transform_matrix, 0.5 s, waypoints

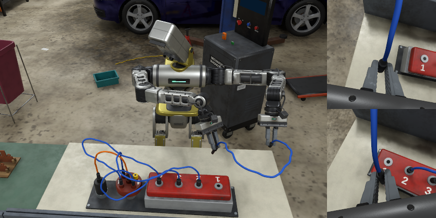R 543 168 309, 44 32 -84, 58 -82 -1, 13. L 528 404 324, 49 -1 -87, 0 -100 1, 15. Base. Camera 1490 17 1185, -81 -6 -58, -6 100 -2
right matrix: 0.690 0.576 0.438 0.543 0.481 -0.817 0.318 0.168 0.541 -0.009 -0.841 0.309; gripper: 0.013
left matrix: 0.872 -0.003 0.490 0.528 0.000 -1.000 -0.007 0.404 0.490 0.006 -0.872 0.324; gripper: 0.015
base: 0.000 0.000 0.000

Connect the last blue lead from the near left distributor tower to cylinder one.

right matrix: 0.679 0.581 0.449 0.582 0.483 -0.814 0.322 0.168 0.552 -0.002 -0.834 0.209; gripper: 0.000
left matrix: 0.906 -0.009 0.422 0.563 -0.008 -1.000 -0.006 0.404 0.422 0.002 -0.906 0.263; gripper: 0.000
